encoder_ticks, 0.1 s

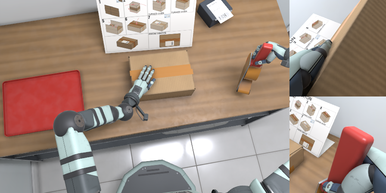R joints 130 57 30 66 21 -50 -46, 569 -405 265, -11 55 -83, 99 11 -6, 14, tips 13 22 104, 15 47 104, 3 50 105, -10 43 101. L joints 98 14 29 95 -21 39 -62, 569 18 56, 38 -22 -90, -76 47 -44, 25, tips 43 -88 62, 22 -121 81, 4 -129 85, -15 -122 82. Torso joints 782. Base. Camera 213 64 1222, 25 -3 -97, -11 -99 1
3527,2702,2384,2799,2288,1479,1528,14,13,22,104,15,47,104,3,50,105,-10,43,101,3158,2213,2379,3134,1813,2493,1342,25,43,-88,62,22,-121,81,4,-129,85,-15,-122,82,782,0,0,2048

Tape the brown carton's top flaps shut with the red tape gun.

3545,2734,2410,2846,2334,1582,1635,0,12,47,94,17,31,98,4,37,98,-10,41,101,3155,2209,2384,3125,1850,2474,1362,9,44,-87,63,21,-114,88,4,-122,92,-14,-119,86,781,0,0,2048
